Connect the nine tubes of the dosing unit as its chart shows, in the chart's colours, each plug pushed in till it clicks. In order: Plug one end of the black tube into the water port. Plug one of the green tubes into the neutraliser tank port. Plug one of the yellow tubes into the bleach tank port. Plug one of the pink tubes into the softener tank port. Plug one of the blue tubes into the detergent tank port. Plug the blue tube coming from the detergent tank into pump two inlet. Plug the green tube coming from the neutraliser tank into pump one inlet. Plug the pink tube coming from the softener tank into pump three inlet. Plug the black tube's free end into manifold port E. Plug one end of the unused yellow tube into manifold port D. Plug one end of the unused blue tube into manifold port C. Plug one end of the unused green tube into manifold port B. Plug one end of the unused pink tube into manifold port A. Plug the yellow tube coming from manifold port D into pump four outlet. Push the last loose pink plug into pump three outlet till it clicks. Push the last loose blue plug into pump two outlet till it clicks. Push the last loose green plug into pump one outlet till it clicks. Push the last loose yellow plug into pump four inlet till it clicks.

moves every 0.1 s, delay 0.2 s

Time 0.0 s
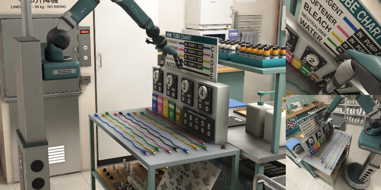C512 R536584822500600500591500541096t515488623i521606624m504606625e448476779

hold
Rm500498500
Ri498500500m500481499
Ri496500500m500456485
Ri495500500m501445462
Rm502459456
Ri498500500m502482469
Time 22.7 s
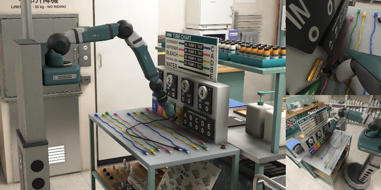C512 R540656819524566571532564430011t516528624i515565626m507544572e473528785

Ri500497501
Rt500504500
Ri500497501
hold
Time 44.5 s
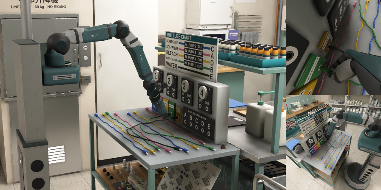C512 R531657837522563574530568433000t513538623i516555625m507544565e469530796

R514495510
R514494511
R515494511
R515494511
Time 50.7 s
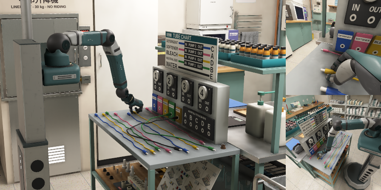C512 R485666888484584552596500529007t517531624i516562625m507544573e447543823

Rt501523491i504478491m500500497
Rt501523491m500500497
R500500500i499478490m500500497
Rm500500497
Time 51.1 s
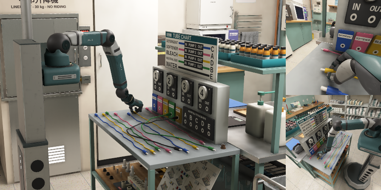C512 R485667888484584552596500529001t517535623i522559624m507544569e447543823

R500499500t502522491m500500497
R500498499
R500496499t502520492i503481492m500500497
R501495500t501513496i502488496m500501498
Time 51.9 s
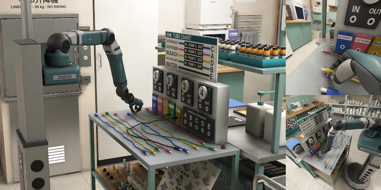C512 R485665888484584552596500529003t517534624i516560624m507545563e447541823

hold
R500498499
R501491497
R502481494500501500500
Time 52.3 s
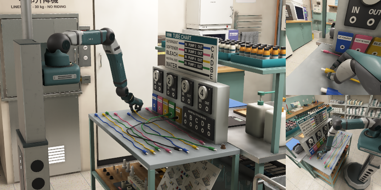C512 R485665888484584552596500529003t517534624i516560625m507545562e447540823

R504471490500503502500
R505465486501506505500
R506463481502512510500t501512496i502488496
R506465476504517515500
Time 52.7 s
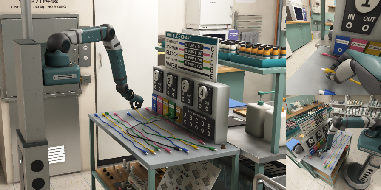C512 R486656885484583553597502526003t517534624i516560625m507545562e447529821

R506472472505522519500t501515495i502485494
R505480470505526521500t501518494i502482493
R504485470505528522500t502520492i503480491
R504486470505529522500t502523491i504478491
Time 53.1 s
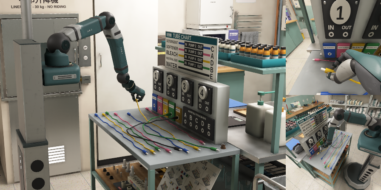C512 R488642875482576562597523500003t517534624i516559625m507545562e448514815

R504485471505530521500t503525489i505476489
R504485471504530520500
R503486471504530519500t503526489i505475488
R505488471503531518500t502525489
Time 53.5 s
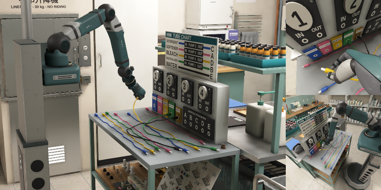C512 R490635863489566574577553465002t517535624i516559625m507545562e448504809

R511496475502529516500
R518506479501525512500
R524519487501517508500t502522491i504477490
R528528493500510504500t501515495i503484494
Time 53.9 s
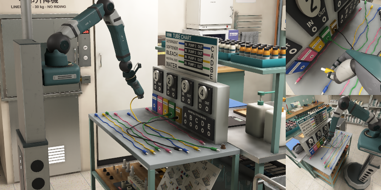C512 R494632852506562578542569441002t517535624i516559625m507545562e450500804

R529533497499505501500t500510497i501489496
R529533499500503500500t501513496i500486495
R528530500500502500500t502517494i502483494
R527526501t502520492i503481492
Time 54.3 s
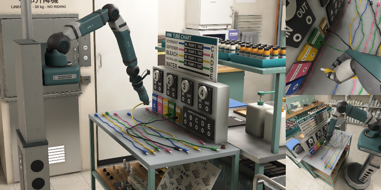C512 R505644850514563577529571436003t517534624i516559625m507545562e458513805

R524519503500501499500t502523491i504479491
R520514504t502525489i505476489
R517509505t502526489i505475488
R515506504t501519493i502481492
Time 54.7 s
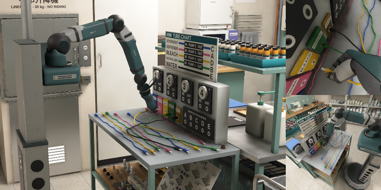C512 R516654852516563576528571435002t517535624i517559625m507545562e462525805

R509503502500500500500t500512496i502488496
Rt500511497i502489497
R500500500i502489496
hold
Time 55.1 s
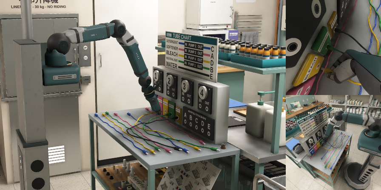C512 R521656853516563576528571435003t517534624i516559625m507545562e463529805

R499499499
R493497496
R487494494
R482492493500499500500
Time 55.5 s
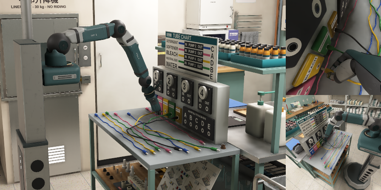C512 R520656853516563576529571435003t517534624i516559625m507545562e463528805

R481491494500498500500
R480491496499495498500
R480492501499491497500
R482493510499485493500
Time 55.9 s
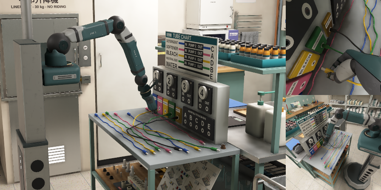C512 R513653850515563576530570436003t517534624i516559625m507545562e461521805

R484494518498480490500
R485494523497476488500
R485495526497473487500
R485495528497473485500
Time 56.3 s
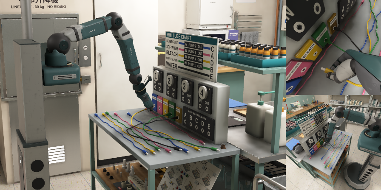C512 R506650855503564577552565444003t517534624i516559625m507545562e458518807

R484495528496473485500
R484495528496474484500
R483494529496474483500
R483494529496474483500t501514495i502488496
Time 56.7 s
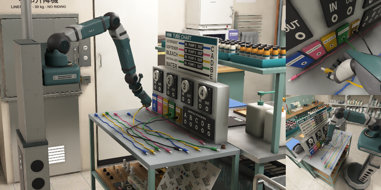C512 R499648866488569571582548468003t517534624i516559625m507545562e454519812

R483494529496475483500t501512496i502489497
R483495529496476482500
R483496528496476482500t500511496
R484502525496479483500
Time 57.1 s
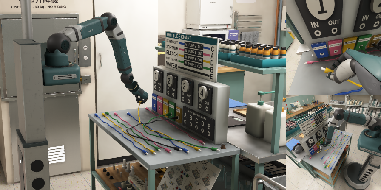C512 R492646877482577561597524499003t517535624i516560625m507545562e449520817

R486510521497483486500
R492520513499490491500t501513496i502487495
R496527506500495496500t501511497i501488496
R498528502
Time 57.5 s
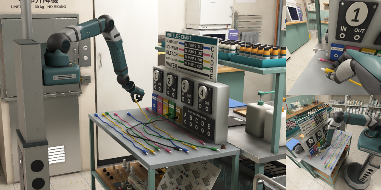C512 R486648886484584552596502526003t517535624i516560626m507545562e446526821

R499526500
R500519500500500500500
R500513500
R500508500
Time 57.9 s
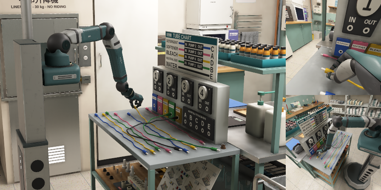C512 R485660887484584552596500529003t517534624i516559625m507545562e447536823

R500507500
R500507501
R500508501
R500508501
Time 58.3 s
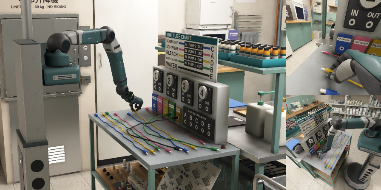C512 R485663887484584552596500529003t517534624i516559625m507545562e447540823

R500507501
hold
Rt500513496i502487495
R500502500t501516495i503484494
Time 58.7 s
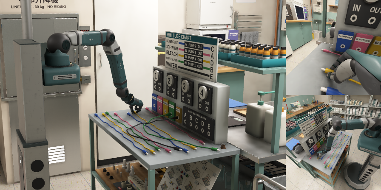C512 R485666888484584552596500529003t517534624i516559625m507545562e447542823

Rt501519493i503482492
R500500500t502522491i504480491
hold
Rt501521492
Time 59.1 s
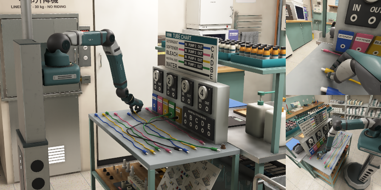C512 R485666888484584552596500529002t517534624i516559625m507545562e447542823

Ri501479491
hold
Rt502514496i501486495
R500501500500500500500t501503499i503496499
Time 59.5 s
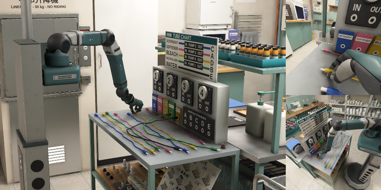C512 R485666888484584552596500529002t516535624i516559625m507545562e447542823

Rt500499500i502501500
Rt500497500i501504500
Rt500496500i501505500
hold
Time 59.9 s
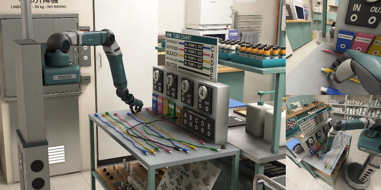C512 R485666888484584552596500529005t517533624i518561625m507545562e447542823

Ri501501500
Rt500498500
hold
R500499500t500499500
